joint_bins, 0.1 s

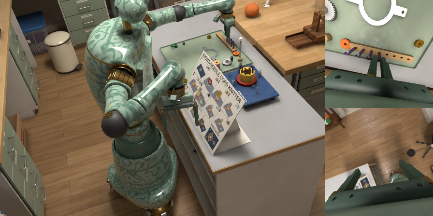R joints 156 77 -125 137 -146 147 -113, 344 -399 283, 10 -41 -91, -96 -26 1, 110. L joints 64 58 -40 58 105 -117 -123, 521 568 81, 0 0 -100, -45 89 0, 11. Torso joints 282. Base. Camera 512 -1316 1241, -18 71 -68, 98 13 -12

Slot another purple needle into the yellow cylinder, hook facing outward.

128 128 128 128 128 128 128 255 134 129 127 130 134 119 134 14 128 128 128 128
